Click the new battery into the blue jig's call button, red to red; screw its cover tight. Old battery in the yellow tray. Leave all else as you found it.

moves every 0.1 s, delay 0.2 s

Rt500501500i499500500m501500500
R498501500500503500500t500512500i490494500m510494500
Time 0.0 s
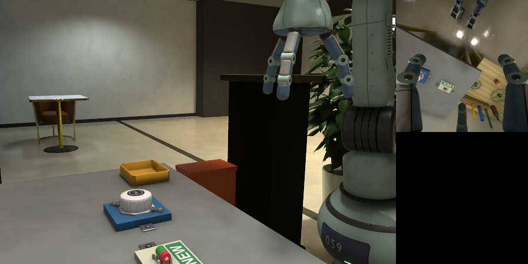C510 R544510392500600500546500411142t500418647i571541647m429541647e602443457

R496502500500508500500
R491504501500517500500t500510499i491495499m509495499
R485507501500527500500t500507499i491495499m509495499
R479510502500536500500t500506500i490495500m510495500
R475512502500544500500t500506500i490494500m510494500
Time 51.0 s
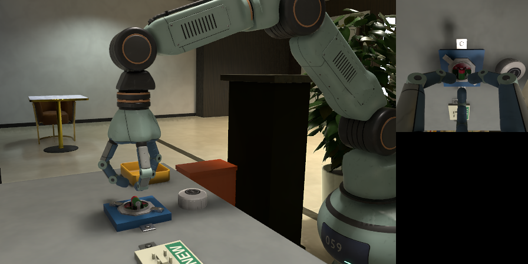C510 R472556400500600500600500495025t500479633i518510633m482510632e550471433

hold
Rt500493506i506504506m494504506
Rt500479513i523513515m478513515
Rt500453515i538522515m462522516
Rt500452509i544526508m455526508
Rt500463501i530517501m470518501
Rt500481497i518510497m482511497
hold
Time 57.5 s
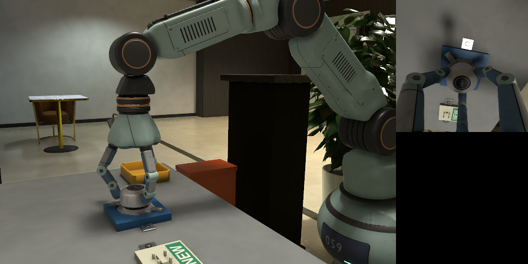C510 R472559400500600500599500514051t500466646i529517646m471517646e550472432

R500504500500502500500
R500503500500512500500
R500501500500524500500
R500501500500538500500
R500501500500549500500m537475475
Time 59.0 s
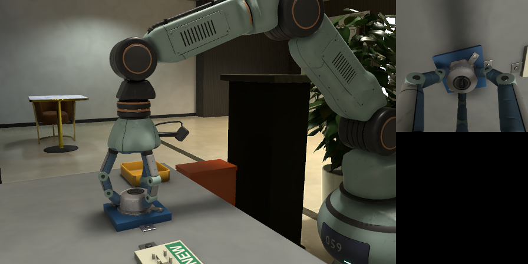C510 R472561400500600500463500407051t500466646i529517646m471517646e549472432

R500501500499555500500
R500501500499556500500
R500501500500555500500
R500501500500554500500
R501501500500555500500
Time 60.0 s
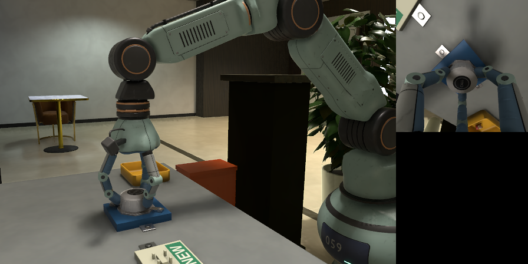C510 R472561400500600500437500577051t500466646i529517646m471517646e549472432

R500501500500555501500
R500501499500555501500
R500501499500554500500
R500501500499553500500
R500501500500543500500
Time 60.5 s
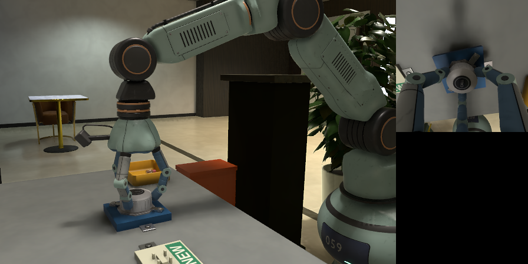C510 R472561400500600500534500594051t500466646i529517646m471517646e549472432

R500501500500531500500
R500501500500517500500
hold
hold
hold
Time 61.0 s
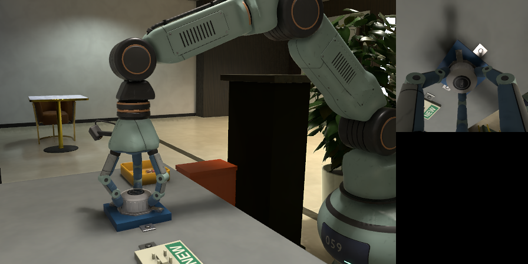C510 R472561400500600500581500558051t500466646i529517646m471517646e549472432

Rt500517495i479487492m521486491
Rt500501500i499500500m501500500
R500501499500499500500t500498500i502501500m498501500
R500501499500496500500t500496500i503502500m497502500
R500500500500487500500t500494500i505503500m494503500
R500500500500476500500t500494500i506503500m494503500
R499500500500462500500t500497500i504502500m496502500
R499500500500451500500
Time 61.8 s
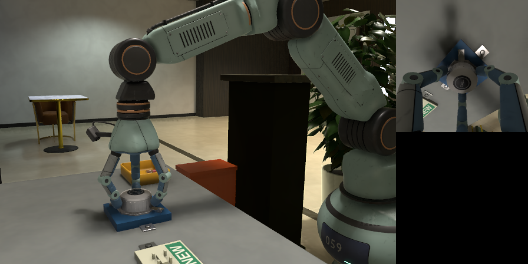C510 R472561400500600500573500569063t500460646i533520646m466520646e549472432

R500499500500446500500
R500499500500445500500
R500500500500445500500
R500500500500445500500
R500500500500445500500
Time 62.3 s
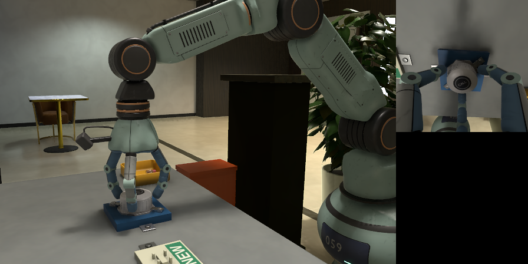C510 R472561400500600500487500599068t500458646i536521646m464521646e549472432

R500500500500446500500
R500500500500446500500
R500500500500445500500
R500500500500445500500
R500500500500447499500
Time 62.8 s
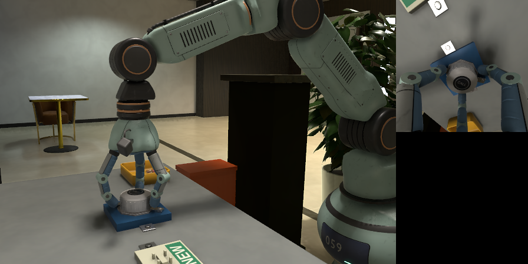C510 R472561400500600500408500539068t500458646i536521646m464521646e549472432

R500500500500457499500
R500500500500469500500t500504500i496497500m504497500
R500500500500483500500
Rt500504500
R500500500500499500500t500504500i496498500m504498500
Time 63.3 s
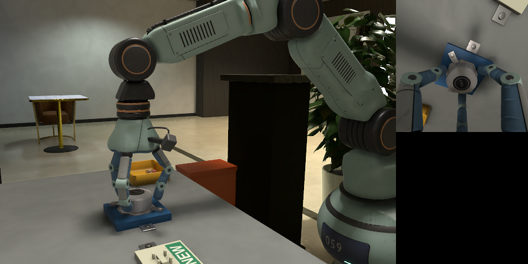C510 R472561400500600500407500463064t500460646i535520646m465520646e549472432

R500500500500501500500t500504500i496498500m504498500
R500500500500510500500t500504500m504498500
R500500500500521500500t500499500i500500501m500499500
R500500500500534500500t500512497i485491495m515490495
R500501500500544500500t500525491i470483485m530482485
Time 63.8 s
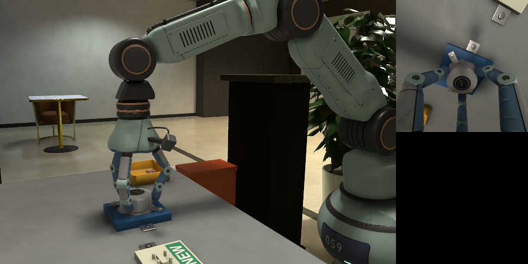C510 R472561400500600500405500470056t500464647i531518646m469518647e549472432

R500501500500548500500t500534485i461477475m540477475
R500500500500547500500t500532485i462478476
R500500500500547500500m538477476
R500500500500548501500
R500499500500549501500
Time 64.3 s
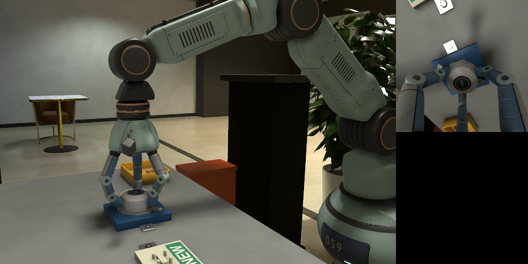C510 R472561400501600500413501550051t500466646i529517646m471518646e549472432

R500499500500548500500
R500500500500548500500
R500500500500549500500
R500499500500548500500
R500500500500548500500
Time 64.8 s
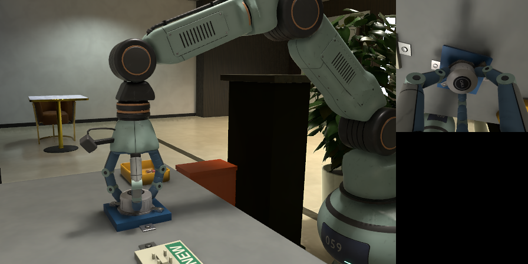C510 R472561400500600500487500599051t500467646i529517646m471518646e549472432

R500500500500549500500
R500499500500546500500
R500500500500538500500
R500500500500527500500
R501499500500514500500
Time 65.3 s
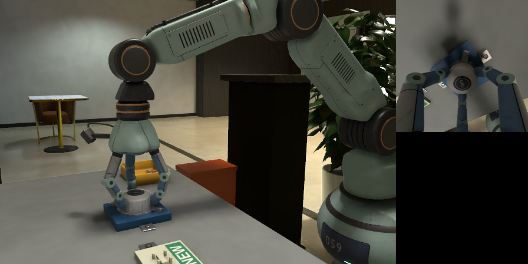C510 R472561400500600500569500573051t500467646i529517646m471518646e549472432

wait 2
Rt500524490i470482484m530482484
Rt500508498i489493497m511493497
Rt500499500i501500500m499500500
R500500500500497500500t500497500i502502500m498502500
R500500500500488500500t500496500i504503500m496503500
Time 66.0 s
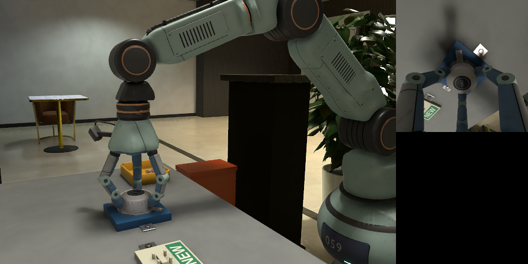C510 R472561400500600500581500559053t500465646i530517646m471517646e549472432

R500500500500477500500t500494500i505503500m494503500
R500500500500463500500i505502500
R500500500500452500500i503501500
R500500500500447500500
R500500500500445500500
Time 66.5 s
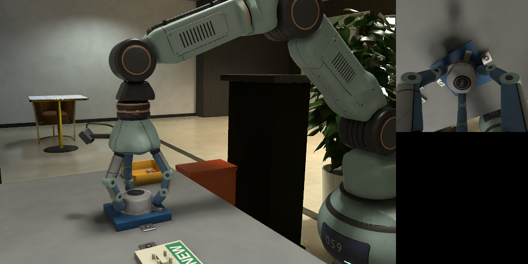C510 R472561400500600500548500588067t500458646i536521646m464521646e549472432

R500500500500446500500
R500500500500447500500
R500500500500446500500
R500500500500445500500
R500500500500446500500
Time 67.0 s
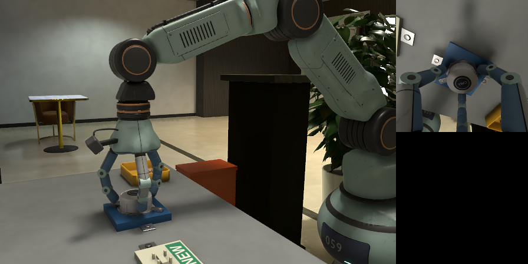C510 R472561400500600500450500587068t500458646i536521646m464521646e549472432

R500500500500446500500
R500500500500446500500
R500500500500446500500
R500500500500446500500
R500500500501446500500
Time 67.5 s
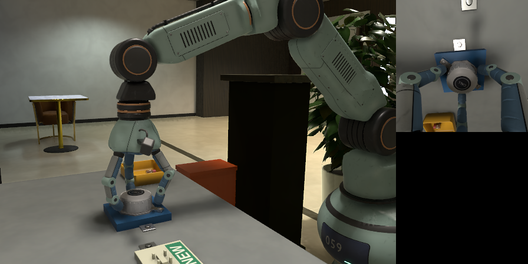C510 R472561400500600500400500502068t500458646i536521646m464521646e549472432

R500500500501446500500
R500500500500448500500
R500500500500458499500
R500500500500469500500t500504500i496498500m504498500
R500501500500483500500
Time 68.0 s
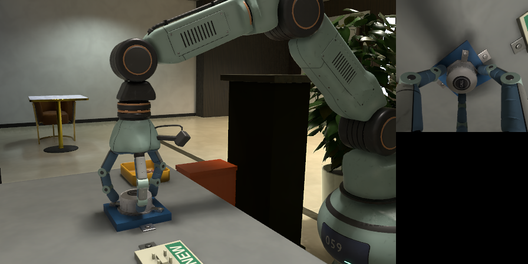C510 R472561400500600500443500418068t500458646i536521646m464521646e549472432

R500500500500494500500t500504500m504498500
Rt500504500i496498500m504498500
R500500500500502500500t500504500i496498500m504498500
R500500500500511500500t500504500i496498500m504498500
R500500500500523500500t500499500i500500501m500499500
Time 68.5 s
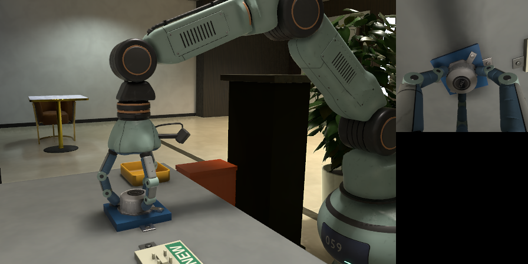C510 R472561400500600500463500407058t500463646i532519646m468519646e549472432

R500500500500538500500t500511497i485491495m515490495
R500500500500550500500t500524491i470482485m530482485
R500500500500553500500t500533485i461477475m539477475
R500500500500554500500
R500500500500555500500t500531486i462479476m538478476
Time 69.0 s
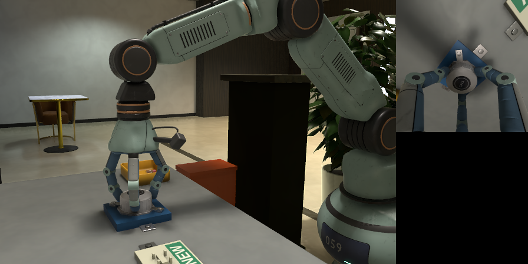C510 R472561400500600500415500448052t500466646i529516646m471517646e549472432

R500499500500554500500
R500499500500555500500
R500499500500555500500
R500499500500554501500
R500499500500555501500
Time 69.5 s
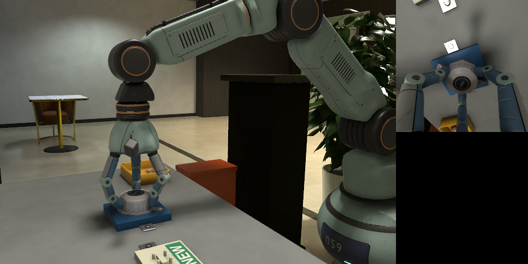C510 R472561400501600500412500547051t500466645i529516646m471518646e549473432

R500499500500555500500
R500499499499556500500i459482476m535475477
R500499500500556500500i455489476m530468478
R501499501500554500500i455496478m525460478
R502498501500544500500i457505480m520453478
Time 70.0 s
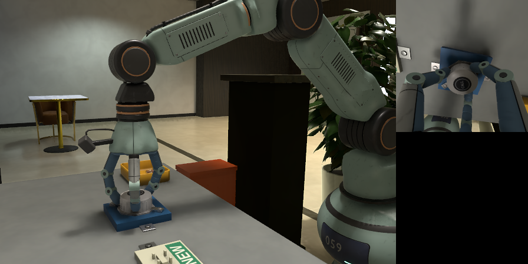C510 R472562400500600499494501600051t500468645i532503644m482530644e549472432

R504497501500533500500i463499481m522461480
R506497498501519500500
R506497497501509500500i468505485m519462481
hold
hold
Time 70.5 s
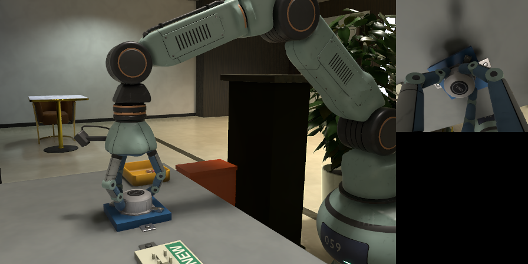C510 R470562401500600500549500587046t500467645i523488639m490533642e548473432

Rt500516495i485500493m514481491
Rt500501500i500501500m500500501
Rt500498500i502501500m498501500
R507497495t500497500i503502500m496502500
Rt500491500i511513502m485502501
Rt500488501i514522504m480497502
Rt500493501i512530503m476491502
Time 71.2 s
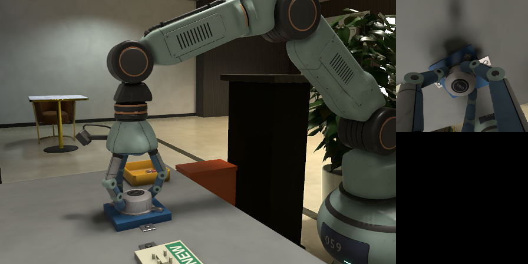C510 R471562400500600500551500586053t500464645i529491641m486535643e549473432

Rt500500501i510527503m487493502
Rt500503500i500513501m494492501
Ri496503501
Ri494498501m500496501
hold
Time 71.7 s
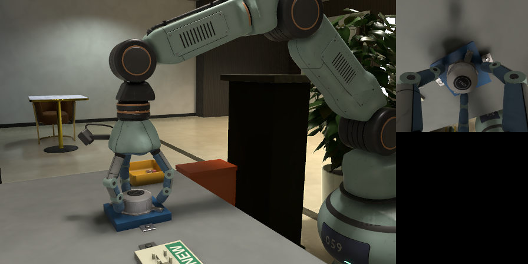C510 R472561400500600500552500586076t500456647i544523646m463526646e549472432

R500497500t500493500i504503500m494502500
R500492500i505503500
R500481500
R500469500
R500463500
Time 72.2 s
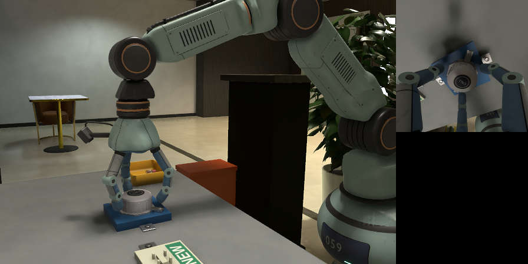C510 R472560400500600500552500586079t500452646i541524647m459524647e549472432

R501462500
R501469500
R500480500
R500489500
hold
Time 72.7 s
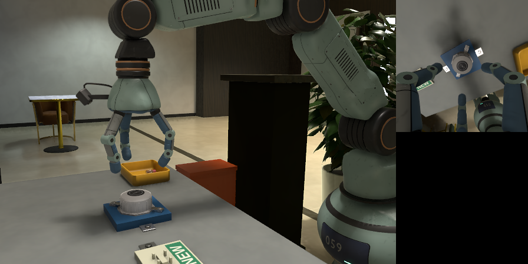C510 R472542400500600500551500586083t500450646i543525647m457525646e552469433

R500499500
hold
hold
hold
hold
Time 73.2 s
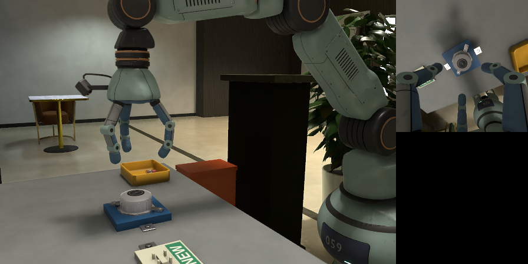C510 R472539400500600500551500586084t500450646i543525647m457525646e552469433

hold
hold
hold
hold
hold
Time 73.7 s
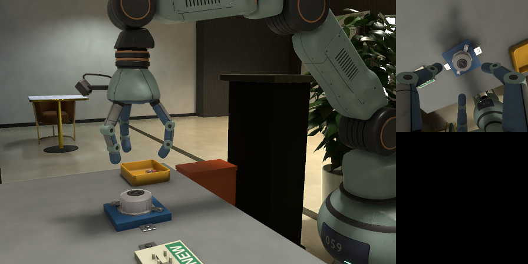C510 R472539400500600500551500586084t500450646i543525647m457525646e552469433

done
